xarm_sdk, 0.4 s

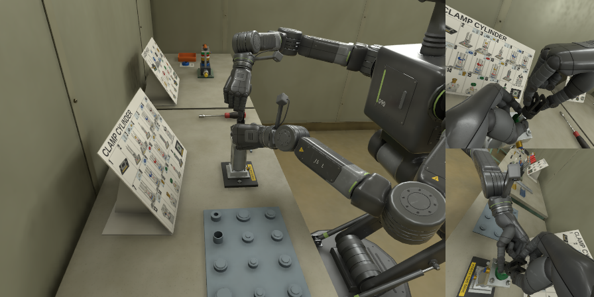R 544 -35 228, 3 2 -100, 30 95 2, 7, tips 14 31 124, 16 61 125, 7 45 63, -10 42 56, -22 42 51. L 543 -30 180, 0 -91 -42, -100 0 0, 2, tips 15 -34 124, 16 -58 125, 6 -45 63, -10 -43 56, -22 -42 51. Base. Camera 683 778 614, -9 -85 -53, -100 9 2
right.set_servo_cartesian([544.4, -34.7, 227.8, 178.6, 1.1, 162.6])
right.set_gripper_position(61)
right.move_thumb(14.5, 30.9, 123.6)
right.move_index(16.0, 60.9, 125.4)
right.move_middle(6.9, 44.6, 62.8)
right.move_ring(-9.9, 42.1, 55.8)
right.move_little(-22.1, 41.6, 50.7)
left.set_servo_cartesian([543.4, -29.6, 179.7, 179.8, -65.1, -90.0])
left.set_gripper_position(18)
left.move_thumb(15.2, -34.4, 123.5)
left.move_index(16.3, -58.3, 125.3)
left.move_middle(6.5, -44.7, 62.5)
left.move_ring(-10.1, -43.1, 55.7)
left.move_little(-22.0, -42.0, 50.6)
base.move(0.0, 0.0, 0.0)

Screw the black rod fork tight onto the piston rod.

right.set_servo_cartesian([544.0, -34.1, 227.7, 178.0, -0.5, 122.0])
right.set_gripper_position(0)
right.move_thumb(16.2, 39.8, 121.4)
right.move_index(17.4, 50.4, 122.2)
right.move_middle(6.9, 44.1, 63.4)
right.move_ring(-10.0, 42.3, 55.6)
right.move_little(-21.7, 41.6, 50.6)
left.set_servo_cartesian([543.4, -29.0, 180.6, 179.9, -65.1, -90.0])
left.set_gripper_position(0)
left.move_thumb(20.8, -67.3, 107.5)
left.move_index(22.6, -24.3, 106.3)
left.move_middle(6.4, -44.7, 62.5)
left.move_ring(-10.2, -43.3, 55.6)
left.move_little(-21.6, -42.0, 50.5)
base.move(-0.2, 0.2, 0.0)
